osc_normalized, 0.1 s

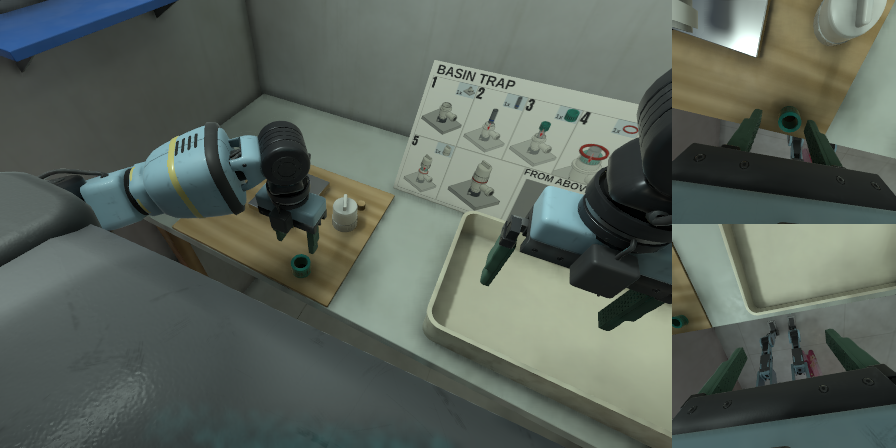R 352 -97 1105, 0 0 -100, 0 -100 0, 110. L 413 269 921, 1 0 -100, 0 -100 0, 60. Base. Head 26 50. Camera 99 33 1426, 58 28 -76, 43 -90 0

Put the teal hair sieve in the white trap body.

[0.000, 0.000, 0.000, 0.000, 0.000, 0.000, -1.00, -0.028, -0.021, -0.030, 0.000, 0.000, 0.000, -0.09, 0.000, 0.000, 0.000, 0.000, 0.000]
